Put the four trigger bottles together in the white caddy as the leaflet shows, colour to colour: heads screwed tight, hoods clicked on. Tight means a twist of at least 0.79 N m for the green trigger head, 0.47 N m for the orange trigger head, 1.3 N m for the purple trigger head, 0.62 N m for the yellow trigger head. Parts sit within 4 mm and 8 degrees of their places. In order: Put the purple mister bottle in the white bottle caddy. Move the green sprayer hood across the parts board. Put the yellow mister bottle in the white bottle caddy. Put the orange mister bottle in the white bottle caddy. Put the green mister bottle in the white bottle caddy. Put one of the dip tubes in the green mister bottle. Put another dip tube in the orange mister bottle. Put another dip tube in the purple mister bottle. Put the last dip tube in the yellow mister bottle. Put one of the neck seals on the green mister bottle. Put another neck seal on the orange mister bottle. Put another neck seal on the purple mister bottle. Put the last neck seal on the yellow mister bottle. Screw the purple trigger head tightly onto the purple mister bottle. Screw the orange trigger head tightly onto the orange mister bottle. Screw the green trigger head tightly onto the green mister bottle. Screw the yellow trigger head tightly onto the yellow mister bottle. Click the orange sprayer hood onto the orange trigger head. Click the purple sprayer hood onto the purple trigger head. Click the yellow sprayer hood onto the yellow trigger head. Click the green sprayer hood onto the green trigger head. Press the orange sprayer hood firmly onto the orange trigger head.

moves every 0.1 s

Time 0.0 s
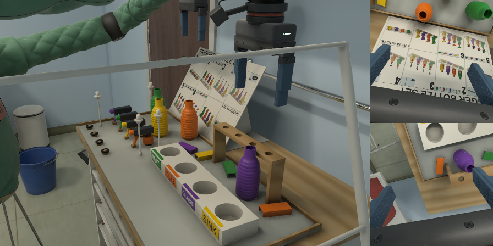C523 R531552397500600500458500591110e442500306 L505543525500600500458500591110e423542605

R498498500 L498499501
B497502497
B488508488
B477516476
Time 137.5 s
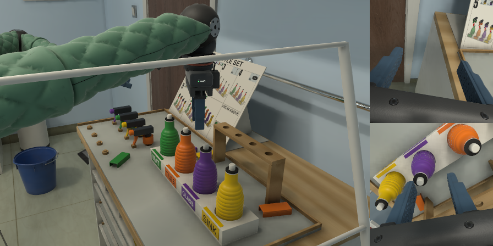C523 R504579430501600500492500600044e417541338 L441602599589541520522500402078e294566667

R472506547501496501500e514500523
R471505548500495501500
R471504547500495500500
R472506547500496500500
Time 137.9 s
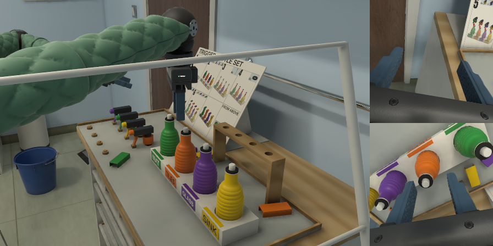C523 R492582450500600500485500599044e422540346 L441602599589541520522500402078e294566667

R472506547501496500500
R472505547501496500500e515501531
R472505547501496500500e515499534
R471505549500495500500e515500536
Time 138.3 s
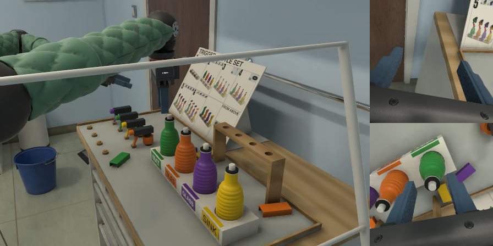C523 R481585471500600500480500598044e428539357 L441602599589541520522500402078e294566667

R471505548500495500500e515502538
R472505547500496500500e514501539
R472505547501496500500
R472505547501496500500
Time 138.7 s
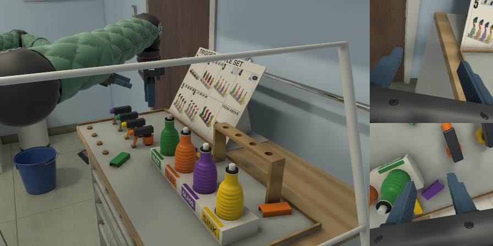C523 R470587492501600500473500596044e433539371 L441602599589541520522500402078e294566667

R472505548501496500500
R471506548500495500500
R472506547500496500500e509503546
R472506547500496500500e507500547
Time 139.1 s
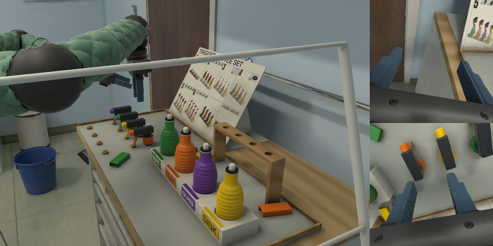C523 R459590513500600500468500595044e437539388 L441602599589541520522500402078e294566667

R471505548501496500500
R471505548501495500500
R472506548501496500500
R473509547500496500500
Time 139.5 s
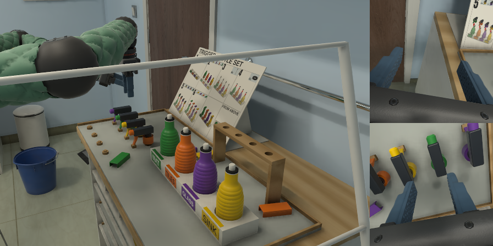C523 R448593534500600500462500592044e439539407 L441602599589541520522500402078e295566667

R474515544500496500500
R476520539500495500500
R483524526501496500500
R492523511501497499500
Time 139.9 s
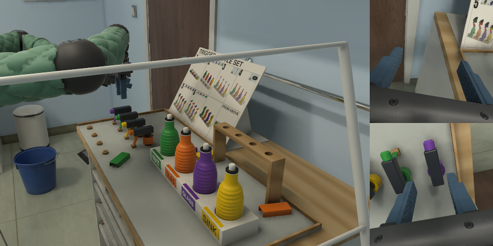C523 R439602550500600500456500590044e439544424 L441602599589541520522500402078e295566667

R498515501
hold
hold
hold
